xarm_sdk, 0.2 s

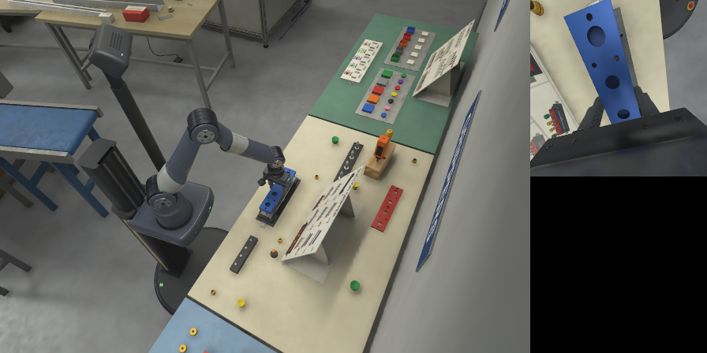R 437 266 90, 0 0 -100, -99 16 0, 56. Base. Camera 787 -514 1356, -27 53 -81, 93 35 -9
arm.set_servo_cartesian([437.5, 265.9, 90.4, 180.0, 0.0, -99.1])
arm.set_gripper_position(432)
base.move(0.0, 0.0, 0.0)

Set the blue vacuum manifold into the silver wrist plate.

arm.set_servo_cartesian([437.7, 265.6, 86.3, 180.0, 0.0, -99.1])
arm.set_gripper_position(354)
base.move(0.1, 0.0, 0.0)
